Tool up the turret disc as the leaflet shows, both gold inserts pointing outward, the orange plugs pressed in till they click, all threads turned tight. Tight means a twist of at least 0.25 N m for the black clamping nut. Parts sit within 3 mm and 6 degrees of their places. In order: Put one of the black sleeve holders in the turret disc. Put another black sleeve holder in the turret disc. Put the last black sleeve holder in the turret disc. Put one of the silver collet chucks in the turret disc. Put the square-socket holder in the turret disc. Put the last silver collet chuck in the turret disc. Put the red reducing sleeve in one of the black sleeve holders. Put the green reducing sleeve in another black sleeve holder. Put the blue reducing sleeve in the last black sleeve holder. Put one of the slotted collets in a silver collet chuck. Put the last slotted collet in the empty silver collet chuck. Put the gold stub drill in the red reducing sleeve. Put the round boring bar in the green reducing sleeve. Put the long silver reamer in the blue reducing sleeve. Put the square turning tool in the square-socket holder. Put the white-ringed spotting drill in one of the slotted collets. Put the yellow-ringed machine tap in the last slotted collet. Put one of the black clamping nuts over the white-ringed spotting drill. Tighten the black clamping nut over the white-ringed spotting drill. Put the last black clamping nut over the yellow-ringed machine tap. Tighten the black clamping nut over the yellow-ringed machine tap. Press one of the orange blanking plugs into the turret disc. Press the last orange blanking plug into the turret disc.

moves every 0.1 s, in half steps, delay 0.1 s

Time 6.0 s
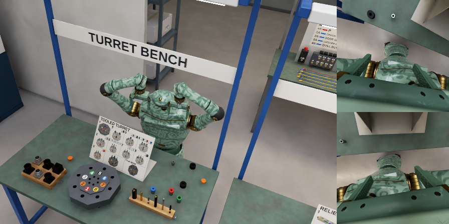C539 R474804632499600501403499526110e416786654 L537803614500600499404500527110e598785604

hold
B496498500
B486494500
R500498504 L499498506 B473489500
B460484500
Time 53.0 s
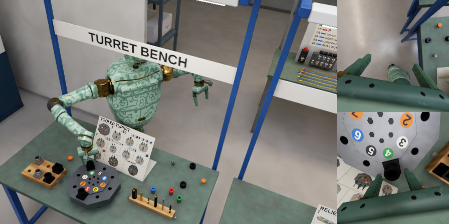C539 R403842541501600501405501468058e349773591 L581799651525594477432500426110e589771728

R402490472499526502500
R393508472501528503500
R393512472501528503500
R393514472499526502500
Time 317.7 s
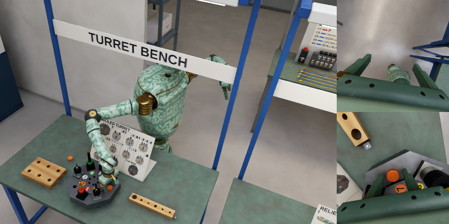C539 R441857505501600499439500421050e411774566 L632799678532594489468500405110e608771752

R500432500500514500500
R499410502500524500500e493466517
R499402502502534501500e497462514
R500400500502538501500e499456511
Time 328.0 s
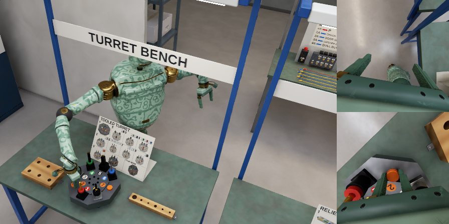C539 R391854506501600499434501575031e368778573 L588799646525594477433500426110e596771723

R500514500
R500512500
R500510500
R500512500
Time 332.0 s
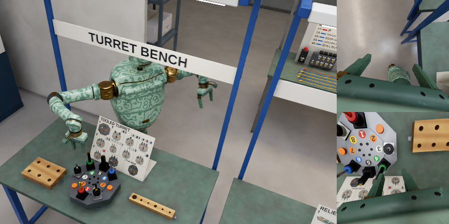C539 R393814546500600499401501517046e346772603 L588799646525594477433500426110e596771723

R507440600504460500500
R507442596504462502500e483470554
R504448588502466501500e487454559
R503458572504472500500e492454550
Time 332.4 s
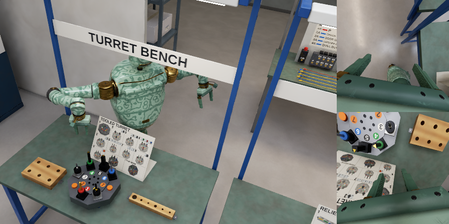C539 R394802566500600499401500489046e343767615 L588799646525594477433500426110e596771723

R504466554504478500500e497464537
R503482529
R501494512
hold
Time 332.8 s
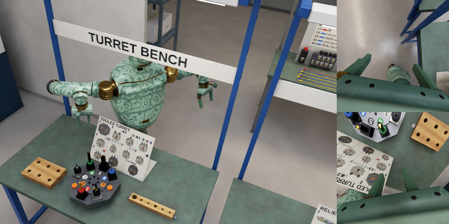C539 R395796576499600500403500477046e342763620 L588799646525594477433500426110e596771723

R500500500500498500500
hold
R502498501500500500500
hold
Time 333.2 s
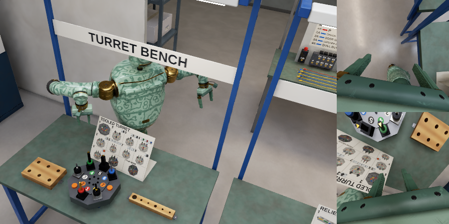C539 R395796576499600501403500476046e342763620 L588799646525594477433500426110e596771723

R499500502
hold
hold
hold
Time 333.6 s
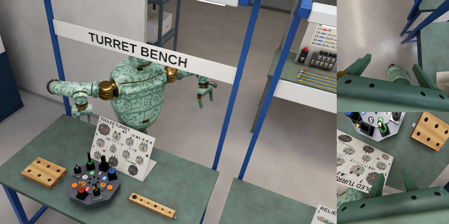C539 R395796576500600501403500476046e342763620 L588799646525594477433500426110e596771723

hold
hold
hold
hold
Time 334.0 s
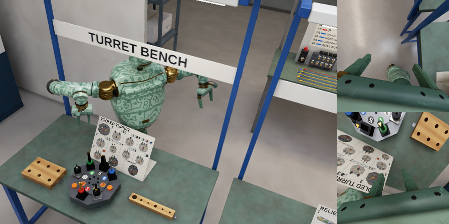C539 R395796576500600501403500476046e342762620 L588799646525594477433500426110e596771723

hold
hold
hold
hold
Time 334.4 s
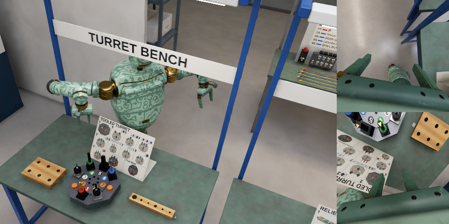C539 R395796576500600501403500476046e342762620 L588799646525594477433500426110e596771723

done
